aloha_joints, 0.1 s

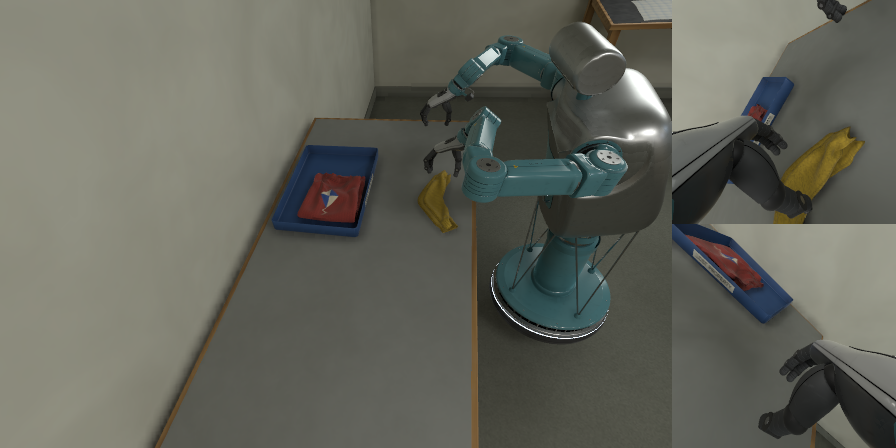R joints 106 59 -82 125 61 -81 67, 540 -224 97, 0 1 -100, 100 1 0, 61, tips 15 9 124, 21 85 125, 4 84 125. L joints 114 24 -92 122 59 -94 81, 500 57 87, 4 19 -98, -98 21 0, 71, tips 15 -4 125, 21 -90 125, 4 -90 125. Torso joints 160. Base. Camera 509 1142 962, 25 -65 -72, -97 -23 -12
[1.981, 0.416, -1.613, 2.128, 1.023, -1.638, 1.421, 0.74, 0.015, -0.004, 0.125, 0.021, -0.090, 0.125, 0.004, -0.090, 0.125, 1.843, 1.023, -1.435, 2.177, 1.057, -1.410, 1.169, 0.63, 0.015, 0.009, 0.124, 0.021, 0.085, 0.125, 0.004, 0.084, 0.125, 0.160, 0.000, 0.000, 0.000]

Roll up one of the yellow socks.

[1.977, 0.329, -1.627, 2.079, 1.011, -1.635, 1.435, 0.74, 0.015, -0.004, 0.125, 0.021, -0.090, 0.126, 0.004, -0.090, 0.125, 1.840, 1.023, -1.437, 2.176, 1.054, -1.407, 1.169, 0.63, 0.015, 0.009, 0.124, 0.021, 0.085, 0.125, 0.004, 0.084, 0.125, 0.161, 0.000, 0.000, 0.000]
